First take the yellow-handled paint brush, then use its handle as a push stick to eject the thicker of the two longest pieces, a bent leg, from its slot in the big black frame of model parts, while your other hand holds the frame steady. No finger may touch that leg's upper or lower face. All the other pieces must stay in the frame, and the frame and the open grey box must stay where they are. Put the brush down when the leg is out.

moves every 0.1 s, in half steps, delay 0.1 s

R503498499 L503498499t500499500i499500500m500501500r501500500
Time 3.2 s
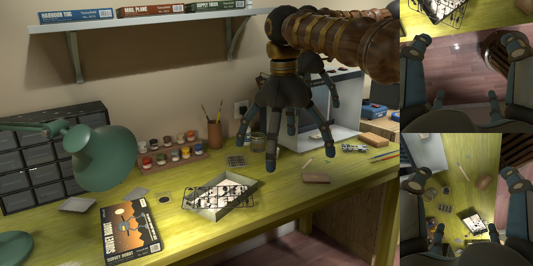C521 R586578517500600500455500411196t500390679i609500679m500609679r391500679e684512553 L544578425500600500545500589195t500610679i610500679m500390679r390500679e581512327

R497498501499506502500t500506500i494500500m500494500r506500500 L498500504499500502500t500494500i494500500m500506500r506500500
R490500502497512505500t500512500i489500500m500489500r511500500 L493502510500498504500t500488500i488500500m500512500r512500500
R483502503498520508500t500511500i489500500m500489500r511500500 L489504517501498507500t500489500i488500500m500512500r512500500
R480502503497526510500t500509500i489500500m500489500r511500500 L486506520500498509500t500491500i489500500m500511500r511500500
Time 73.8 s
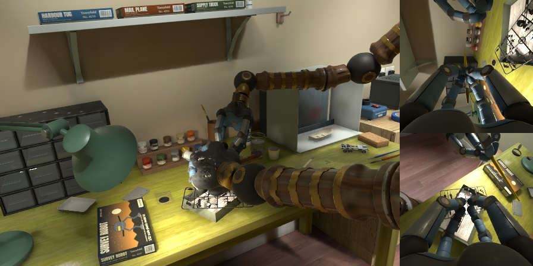C521 R513603475468565431437541567010t500485679i516500679m500515679r484500679e641553522 L489592443457524587576562521001t500510678i511499678m500489678r490500678e579534306

R517538466508498484500t500502499i498500499m500498499r502500499 L502474514476480477500
R510538467510498485500t500504498i494500497m500494497r506500497 L503474517476480477500
R504538466510496485500t500499501i500500501m500501501r500500501 L503474517477482479500
R500536469509498487500t500498501 L501476516477482479500
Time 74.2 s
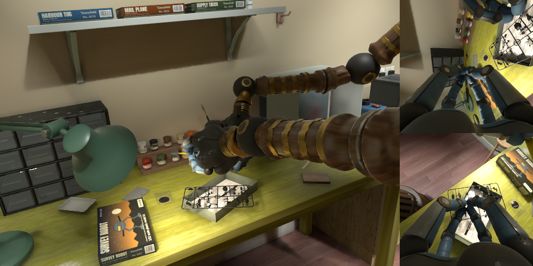C521 R517612467478573435441543568005t500488678i513500678m500512677r487500678e637552519 L488587445451546574582552523001t500510678i511500678m500489678r490500678e569521306

R500534473508498488500t500498501i501500501r499500501 L501476516475480478500
R501530480 L502474519475480478500e427420555
R500526487501500498500 L502474519475482478500e429418565
R503526490 L499476520476482477500e435422570
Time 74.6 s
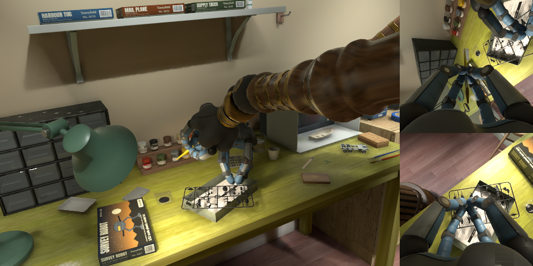C521 R517620462486577438443545569008t500486679i514500679m500514679r486500679e630549514 L488583448451566557587542527001t500510678i511500678m500489678r490500678e555506314

R502520492 L502480519478480477500e442432578
R503516495 L501482516477480479500
R503510495 L501486516475482478500
R504506497 L501488516476482477500
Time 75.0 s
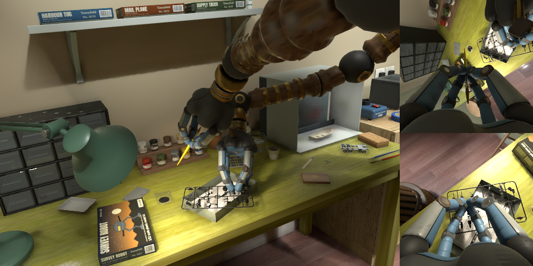C521 R517626460486577438444545569008t500486679i514500679m500514679r486500679e629549512 L488580451456582538589532533001t500510678i511500678m500489678r490500678e543491328

L501490516476480477500
L500494513475480478500e473468587
L500498513477482479500e478480592
L501502512477482479500e484490588
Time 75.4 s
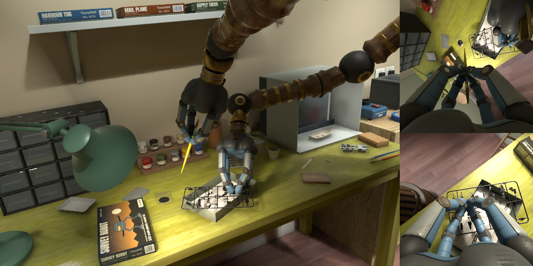C521 R517627459486577438444545569008t500486679i514500679m500514679r486500679e629549512 L488579454468593517588523541001t500510678i511500678m500489678r490500678e537483345

L502504510475480478500
L502506510475480478500
L502510510478480477500
L500514509477482479500
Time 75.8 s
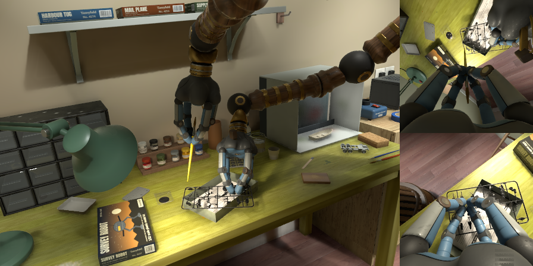C521 R517627459486577438444545569008t500486679i514500679m500514679r486500679e629549512 L488580455483598496585517550001t500510678i511500678m500489678r490500678e534481363

L501516507477482479500
L504514506481486484500
L503510504488490489500
L504504500494494495500
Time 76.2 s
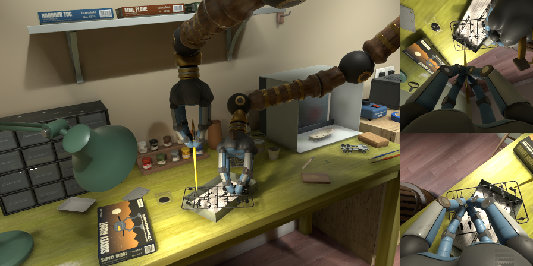C521 R517627459486577438444545569008t500486679i514500679m500514679r486500679e629549512 L488584456501598480580512559001t500510678i511500678m500489678r490500678e535485381

L504500500497498501500
hold
hold
hold
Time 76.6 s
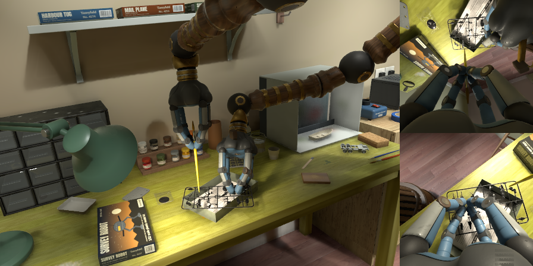C521 R517627459486577438444545569008t500486679i514500679m500514679r486500679e629549512 L489585456503597477579512560001t500510678i511500678m500489678r490500678e535486384

hold
R502498501 L501498498
R499498502 L499500497
hold
hold
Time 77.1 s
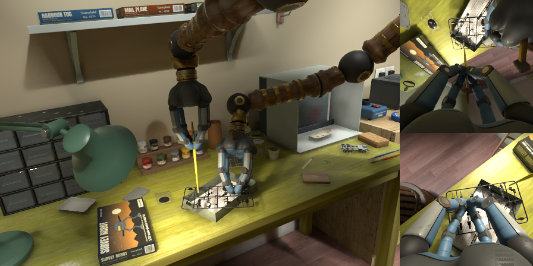C521 R516627460486577438444545569008t500486679i514500679m500514679r486500679e629549511 L488585456503597477579512560001t500510678i511500678m500489678r490500678e535486384

hold
L504506500504500500500e500504509
R502500501 L504518502507500499500
R502502501 L502524501509500500500
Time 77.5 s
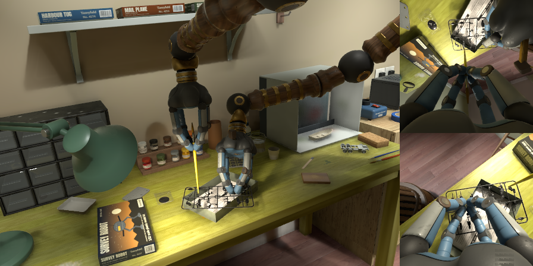C521 R516627460486577438444545569008t500486679i514500679m500514679r486500679e629549511 L488586456503598478579511561001t500510678i511500678m500489678r490500678e535486384

R502502501 L504524502507500499500
R502500501 L503520499504500500500
R502500501 L504516500
hold
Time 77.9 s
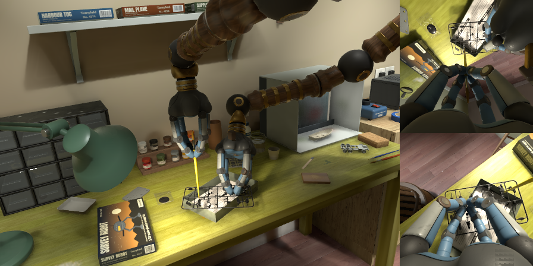C521 R516628460486577438444545569008t500486679i514500679m500514679r486500679e628548511 L488592456504598483579508561001t500510678i511500678m500489678r490500678e536490382

hold
hold
L502498501
R503498499
R503504499 Li466501474m501537471r536499472
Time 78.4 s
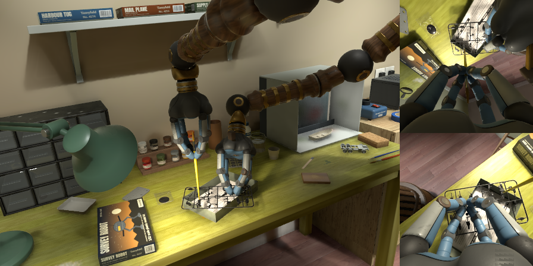C521 R516628460486577438444545569008t500486679i514500679m500514679r486500679e628548511 L488592456503598483579508561001t500510678i511500678m500489678r490500678e536490382

R504508500
R504510500
R504510502
L504498500
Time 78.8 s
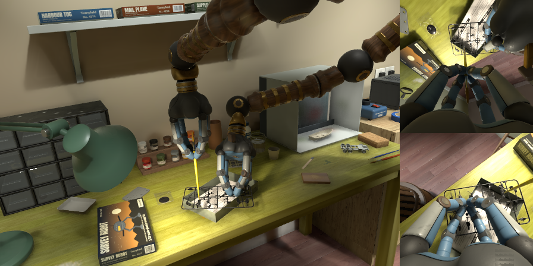C521 R516629460486577438444545569007t500486679i514500679m501512678r487499678e627548510 L488593456503598483579508561001t500510678i511500678m500489678r490500678e536490382

Rm498503501
Rm497503502r497503502
Rm497504502
Rm496504502r496504503
Rm496505503 L502498501
R505504498r495504503 L501500503
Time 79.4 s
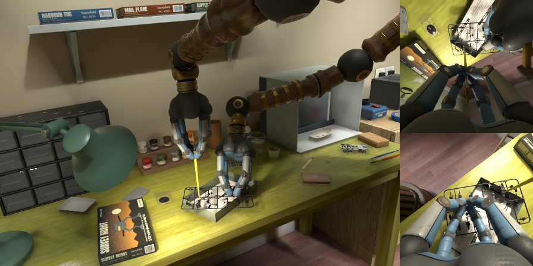C521 R515630460486577438444545569006t500486679i514499679m502511678r489498678e627547510 L488593456503598483579508561001t500510678i511500678m500489678r490500678e536491382

R504502500m496506503 L501504503
R504502500r494504503 L502506501
Rm496506503 L502508501
Rr494505503 L504508502
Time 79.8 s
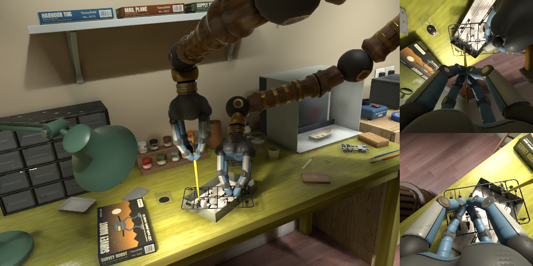C521 R515629460486577438444545569007t500486679i514500679m501512678r488499679e627548510 L488594456503598483579508561001t500510678i511500678m500489678r490500678e536491383

R506502501m496506502r494504502 L504510500
Rm496506502r494504502 L503514499
L503518499
L503524499
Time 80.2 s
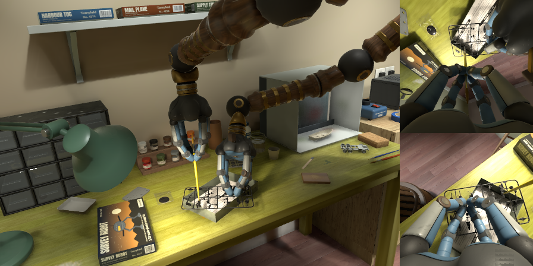C521 R516629459485577438444545569009t500486679i514500679m500514679r486501679e627548510 L488595457503598483579508561001t500509678i511499678m500489678r490499678e536492383

L504528497i465501472r536501471
R502504501 L506532496
Rr495502503 L503516499
R504502500m497505503
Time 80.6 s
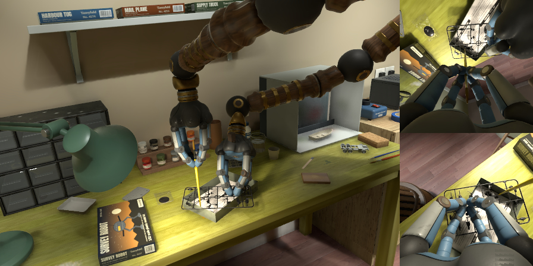C521 R515629460486577438444545569008t500486679i514500679m499513678r487500678e627548510 L488600457504598483579508561001t500509678i511499678m500489678r490500678e537495384

hold
R506502501m498505503
R506502501m499505503
Rr495501502
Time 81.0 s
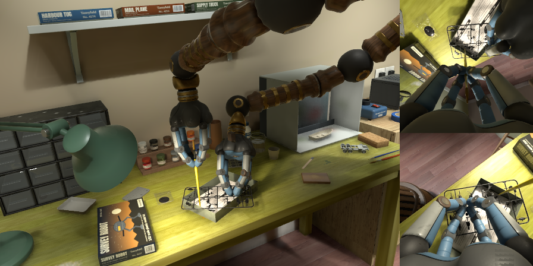C521 R515629460486577438444545569009t500486679i514500679m499514679r486501679e627548510 L488599457503598483579508561001t500509678i511499678m500489678r490500678e537495384

L502492501
R504504500 L502480501e497490514
Rm499505502 L503466499e495480504
Rm500505502 L503452499e494478504
R505498498 L504446500e494476504
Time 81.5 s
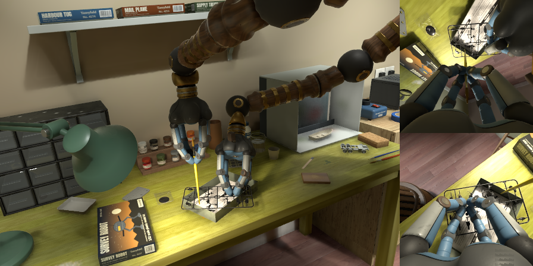C521 R515629460486577438444545569008t500486679i514500679m499514679r486501679e627548510 L488595457503598483579508561001t500509678i511499678m500489678r490500678e536492383

R505492498r495501502 L504440502
R505484498 L502438501
R503478499m500501501r498500501 L502436501
R503470499m501497499r503499499 L504442500
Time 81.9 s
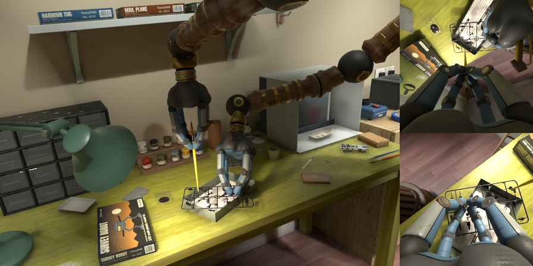C521 R516627459486577438444545569012t500486679i514500679m499518681r482501681e628548511 L487583457503599483579508561001t500509678i511499678m500489678r490500678e535485380

R503458499m501496498r504499498 L504448500e496474512
R513450514504500500500t500495500i505500500m501502498r498499498 L504456500498500499500
R531442541509500500500t500489500i511500500m500509499r491499499 L504462502
R547440558510502498500t500485500i515500500m500515500r486499500e538510549 L511468505
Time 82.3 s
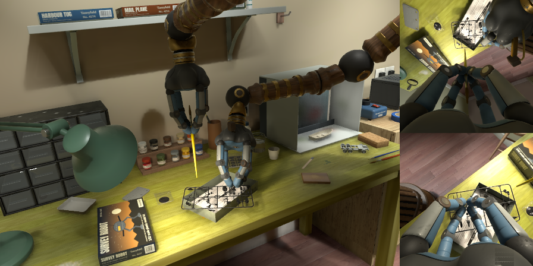C521 R516619460485578440444544570010t500485679i515500679m500515679r485501679e630549514 L488572456503598483579508561001t500509678i511499678m500489678r490500678e534478378

R554438566513502497500 L521474511
R567448563513500496500r493500500 L534486517504498500500
R576460557513500496500m500503500 L547500522513496502500
R584470552513500497500 L557516525520494501500t500475482m500536471r536500471e500516464
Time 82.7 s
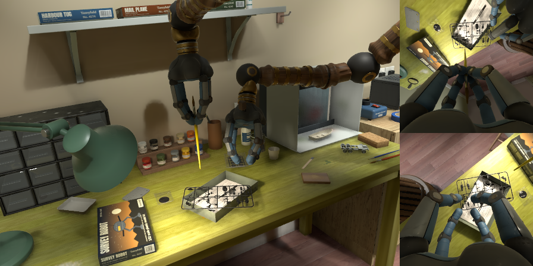C521 R527607474485584448445537575039t500471679i529500679m500529679r472500679e642553524 L492567459503599484579507561001t500509678i511499678m500489678r490500678e533476377

R591480546513500497500 L568526530526492502500
R595486546513500496500e567526514 L572532535528490503500
R596488545513500496500e564522510 L576536536529490501500
R595488546513500496500 L576536536530490502500
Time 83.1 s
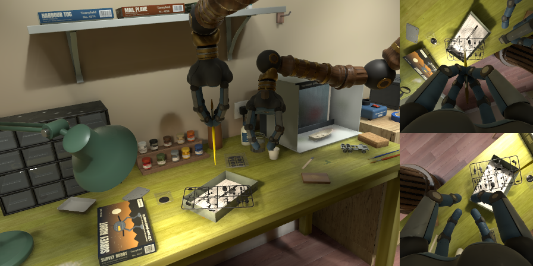C521 R546602485485589457447529579040t500470679i530500679m500530679r470500679e659561527 L505572466501600501575498566001t500509678i511499678m500489678r490499678e534481367

R596488545514500494500 L576536536530492502500
R594488544514500494500 L576538536530492502500
R594488544513500496500e560522488 L577538535530490502500e517562466
R594488544513500496500e561520486 L577540535530490502500e520564470
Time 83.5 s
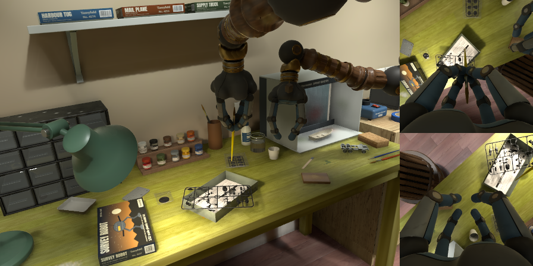C521 R567599496485593466448522583040t500470679i530500679m500530679r470500679e675568524 L521580475499597523570485569001t500509678i511499678m500489678r490499678e536493357

R594490544514500494500e557518480 L572542535529492501500
R586492539514498494500e549516478 L565542531526492502500
R572492535512498495500e539514473 L553538523523492503500
R565492531509500496500e539504495 L545536518521494502500
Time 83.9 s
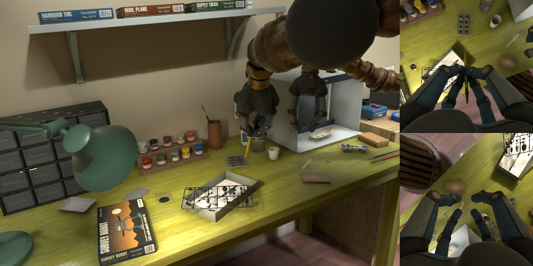C521 R586596505486596476449514585040t500470679i530500679m500530679r470500679e690573517 L536589484495590542566471570001t500509678i511499678m500489678r490499678e541507351

R564494528509500496500e547492526 L540538518520494501500
R569494533511500497500e559482552 L540542518519494503500
R572492535511500497500e569468571 L538544517521494504500
R571492532509500496500e570456583 L538546517521494502500
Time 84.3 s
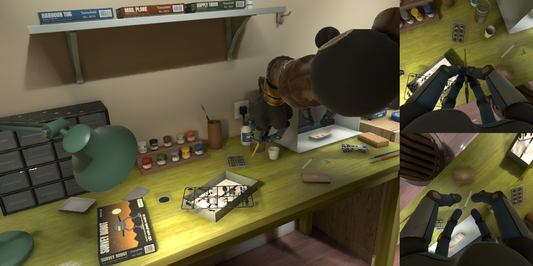C521 R599594512487598484449508586040t500470679i530500679m500530679r470500679e702573519 L545598489491583555563462568001t500509678i511499678m500489678r490499678e549522347

R564494528507500495500e565448585 L537550515521494502500
R544496520e541460561 L534550513519494503500e576590483
R519498507501500498500e513482527 L529544510517494502500e589596485
L525540508515494501500e590588490
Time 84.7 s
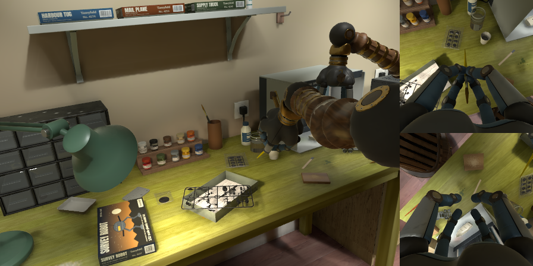C521 R612593519489599490450503586040t500470679i530500679m500530679r470500679e716564535 L552608493487574566561453564001t500509678i511499678m500489678r490499678e563540343

L522534509514494503500e586574494
L519526507512496504500e568554499
L515522505508498502500e546534499
L511514501504498500500e524516501
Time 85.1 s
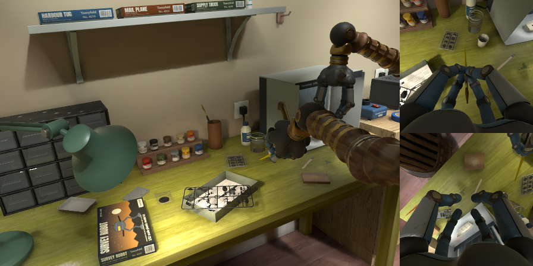C521 R612593519489599489450504586040t500470679i530500679m500530679r470500679e716564536 L557615495484566573559447561001t500509678i511499678m500489678r490499678e581556341

L504504500
hold
hold
hold
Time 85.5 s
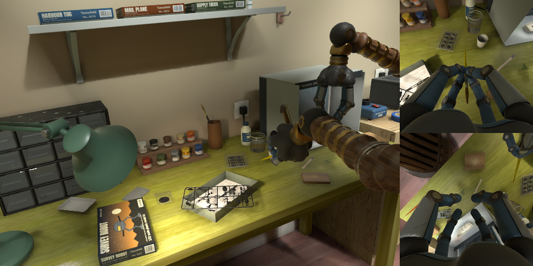C521 R612593519489599489450504586040t500470679i530500679m500530679r470500679e716563536 L558617496483565574559446561001t500509678i511499678m500489678r490499678e584559341

hold
hold
R502500496 L500498496
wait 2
R501498498 L503508499502500501500
L503518499t500480486i471501479m500530478r529499478
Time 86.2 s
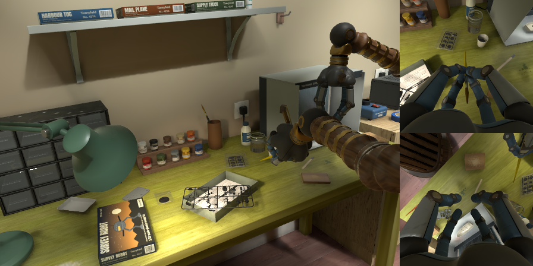C521 R612593518489599489450504586040t500470679i530500679m500530679r470500679e716563535 L558617496483565574559446561001t500509678i511499678m500489678r490499678e584559341

L503522499t500485490i477501485m500524484r523499484
L502522496t500488492i482501488m500519488r519499488
L496528487t500490494i485501491m500516491r515499491
L491532478t500491495i487501493m500514492r513499492
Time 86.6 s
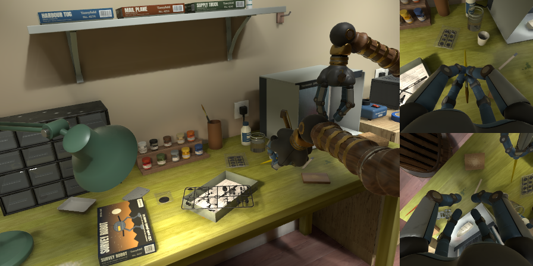C521 R612593519489599489450504586040t500470679i530500679m500530679r470500679e716563536 L558622496483564575559446560002t500510678i511500678m500488678r489499678e586560341

L496536478t500492495i488501493m500512493r512499493e496496491
L502538483t500493496i490501494m500512493r511499494
L502532487i490501495m500511494r510499495
L503526490t500494497i491501495
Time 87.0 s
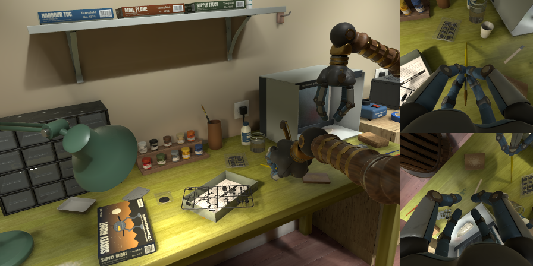C521 R612593518489599489450504586040t500470679i530500679m500530679r470500679e716564536 L557630492483564575559446560003t500510678i512500678m500487679r488499679e587560339

L503522495t500495497i492501496m500511494r510500494
L502518496
L502512496r510500494
L502508496t500495498i493500496
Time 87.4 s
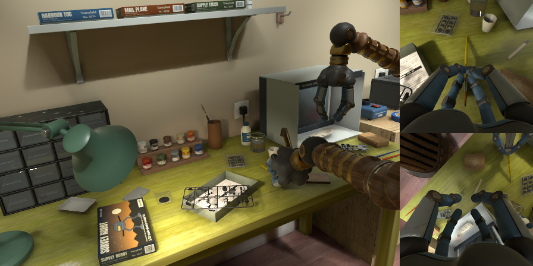C521 R612593518489599489450504586040t500470679i530500679m500530679r470500679e716564536 L557635490483564575559446560004t500510678i512500678m499486680r488498679e588561339

L501506498m501511494
L501504498t500496499i495500498m500508496r507500496
Lt500499499i498500499m500503498r503500498
Lt500501500i500501500m500500499r499500500
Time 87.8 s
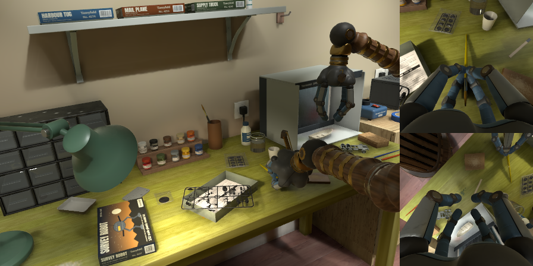C521 R612593518489599489450504586040t500470679i530500679m500530679r470500679e716564536 L557637490483564575559446560005t500510679i512499678m500486680r487498680e589561340

Lt500502500i501500500m500499500r499500500
Lt500502500i502500500m500499500r498500500
Lt500503499i503500499m500498499r498500499
Lt500506499i506500499m500495499r494500499
Lt500511500i511500500m500490499r490501499
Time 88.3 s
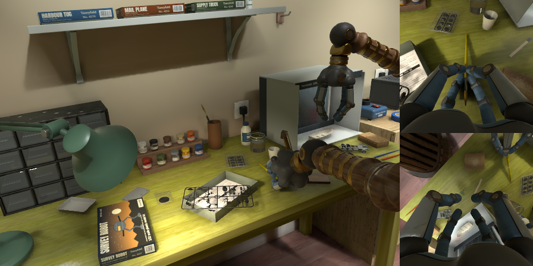C521 R612593519489599489450504586040t500470679i530500679m500530679r470500679e716564536 L557637490483564575559446560010t500513678i514500678m500484680r485498680e589561340

Lt500511501i510500501r490501500
hold
Lm500495501r494501501
Lm500495501
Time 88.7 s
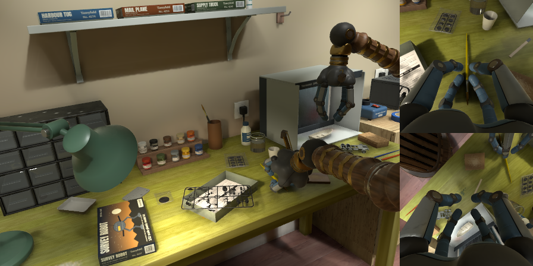C521 R612593519489599489450504586040t500470679i530500679m500530679r470500679e716564536 L557637490483564575559446560028t500525679i524500679m500477678r477500678e589561340

Lr495500501
L501500498m499495501
L501498498r495499502
hold
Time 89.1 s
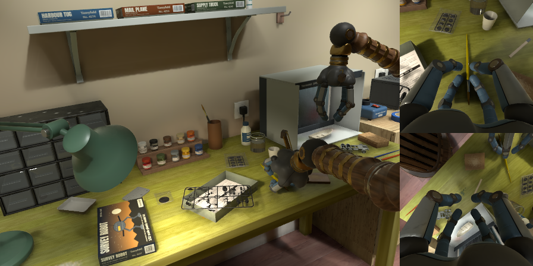C521 R612593519489599489450504586040t500470679i530500679m500530679r470500679e716564536 L557637490483564575559446560031t500526679i525500679m501475678r475501678e589561340

L501498498m499496502
L503496499
L503496499
L501496498m499498501r498499501
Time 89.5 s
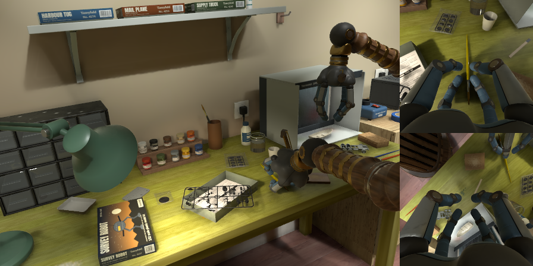C521 R612593519489599489450504586040t500470679i530500679m500530679r470500679e716564536 L557636490483564575559446560033t500526679i525500679m500473679r473500679e589561339

L501496498r499499501
L501494498m499500500
Lm500502500r501499500
L503496499r503500499
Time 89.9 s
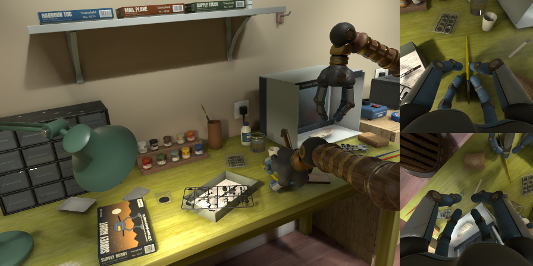C521 R612593519489599489450504586040t500470679i530500679m500530679r470500679e716564536 L557635490483564575559446560035t500526679i525500679m499471680r471500680e589561339

Lm501502499
Lr502501499
hold
L501494498
L501472498e487490495
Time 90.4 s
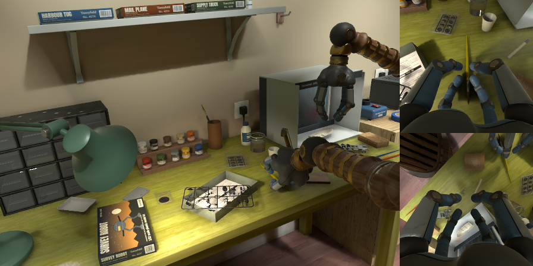C521 R612593519489599489450504586040t500470679i530500679m500530679r470500679e716564536 L557635490483564575559446560032t500526679i525500679m500474679r474500679e589561339

L500446496t500503500i503500500m500498500r498500500e482484486
L495426484498498499500t500508500i509500500m500492500r492500500e500492478
L489418469496494498500t500514500i514500500m500487500r487500500e515498470
L483424451492490498500t500511500m500488500r488500500
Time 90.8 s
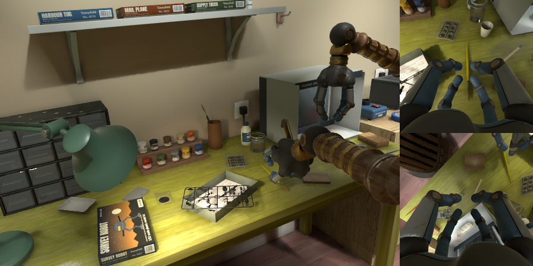C521 R612593519489599489450504586040t500470679i530500679m500530679r470500679e716564536 L557625489482565574558446561037t500529679i528500679m500472679r472500679e588559336

L476434436488488496500
L472438432488486496500
L474440433488484496500e513492466
L475446435488486496500e523502476
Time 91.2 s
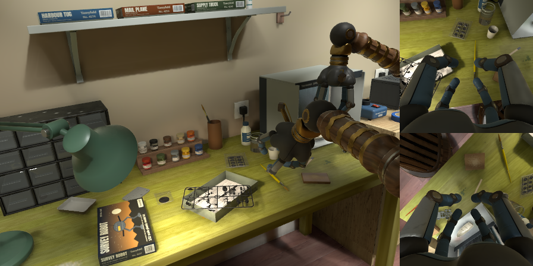C521 R612593518489599489450504586040t500470679i530500679m500530679r470500679e716564536 L552610476478570568551449569059t500539679i539500679m500461679r461500679e590557327

L477452443490488497500
L482462455493490496500
L486472466493492496500
L493486483
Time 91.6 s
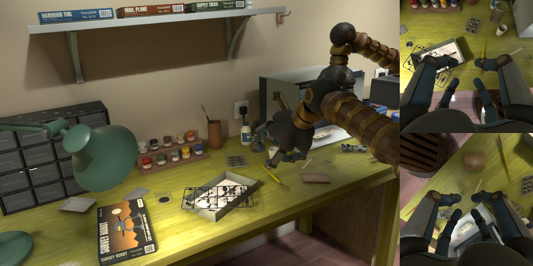C521 R612593518489599489450504586040t500470679i530500679m500530679r470500679e716564536 L547599464474575561543453577060t500540679i539500679m500460679r460500679e593556321

hold
L503500499
hold
hold
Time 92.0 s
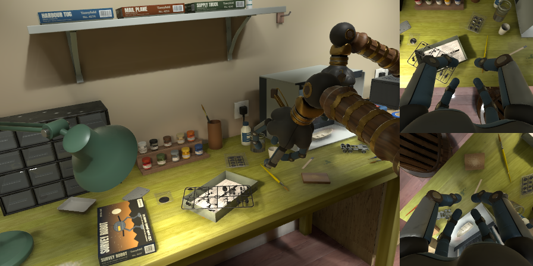C521 R612593518489599489450504586040t500470679i530500679m500530679r470500679e716564536 L546598461473576559541454579060t500540679i539500679m500460679r460500679e593555320

hold
hold
hold
hold
